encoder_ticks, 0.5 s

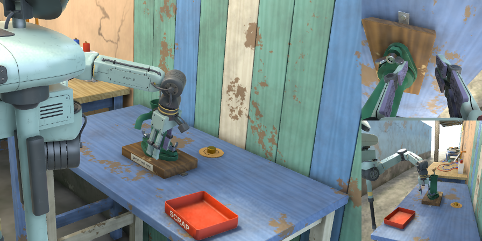R joints -67 110 88 119 -97 -93 -151, 651 111 91, 4 27 -96, -98 -17 -9, 53. Torso joints 602. Base. Camera -288 -1020 727, 63 70 -34, 75 -66 4
1281,3300,3049,3400,947,989,325,53,602,0,0,2048

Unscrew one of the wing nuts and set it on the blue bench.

1395,3289,3085,3243,926,947,382,53,602,0,0,2048
